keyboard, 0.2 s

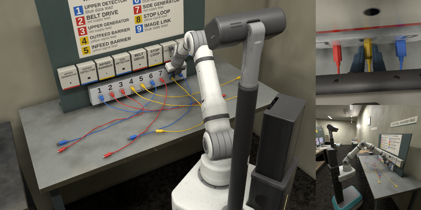R 31 863 1632, -23 87 44, 89 0 46, 13. Base. Camera 936, -3 54 84, 100 6 0

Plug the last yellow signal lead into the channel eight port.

> s1 x13
